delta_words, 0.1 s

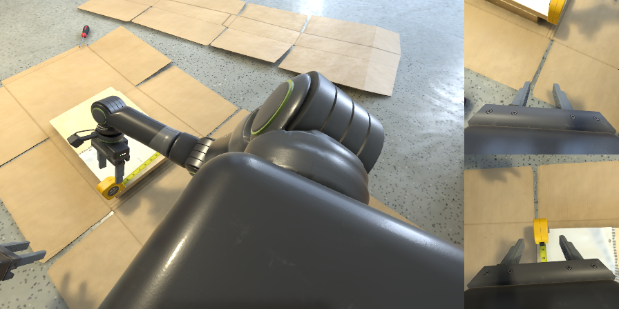R -364 649 368, -27 90 -33, -77 0 64, 72. L -501 650 141, 17 91 38, 92 0 -40, 46. Camera 799, 0 83 55, 100 0 0

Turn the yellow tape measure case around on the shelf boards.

R left 10 down 31 near 11 tipaway 0 L down 1
